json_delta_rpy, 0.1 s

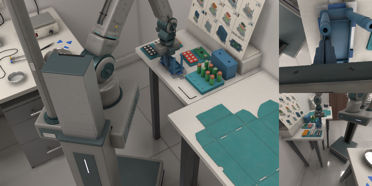R 398 -216 844, 0 0 -100, 65 -76 0, 1. Base. Camera -850 -407 1899, 69 19 -70, 20 -98 -6

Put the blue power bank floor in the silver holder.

{"arm": {"position": {"x": 0.6, "y": -1.2, "z": -1.6}, "grip": 0.00}}
